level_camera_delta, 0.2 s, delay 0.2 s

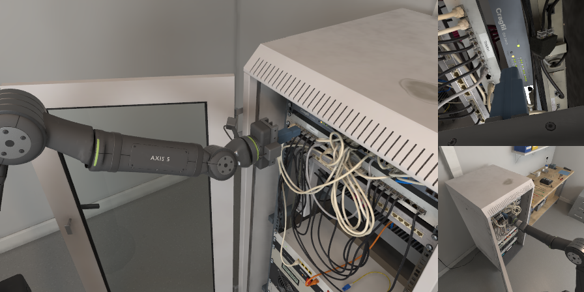R 178 503 738, 85 0 52, 0 -100 0, 0. Camera 1685, -1 59 80, 100 2 0

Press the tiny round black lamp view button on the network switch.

R434500460499500500572
